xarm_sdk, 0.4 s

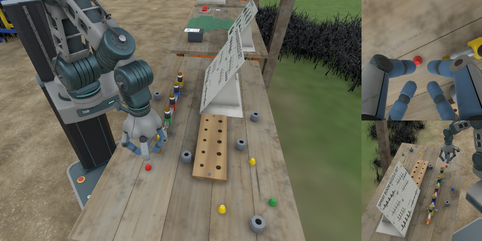R 520 71 87, -1 0 -100, 48 88 -1, 33, tips 0 -26 157, 26 0 157, 0 26 157, -26 0 158. Base. Camera 943 -108 588, -61 46 -65, 61 79 -2
arm.set_servo_cartesian([519.7, 70.5, 87.4, -179.7, -0.3, 151.3])
arm.set_gripper_position(174)
arm.move_thumb(0.0, -26.0, 157.2)
arm.move_index(25.6, 0.0, 157.5)
arm.move_middle(0.0, 25.9, 157.1)
arm.move_ring(-25.7, 0.0, 157.6)
base.move(0.0, 0.0, 0.0)

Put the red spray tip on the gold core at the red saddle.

arm.set_servo_cartesian([525.5, 62.1, 82.9, -179.9, 0.1, 149.3])
arm.move_thumb(0.0, -25.8, 157.2)
arm.move_index(25.1, 0.0, 157.6)
arm.move_middle(0.0, 25.8, 157.1)
arm.move_ring(-25.9, 0.0, 157.6)
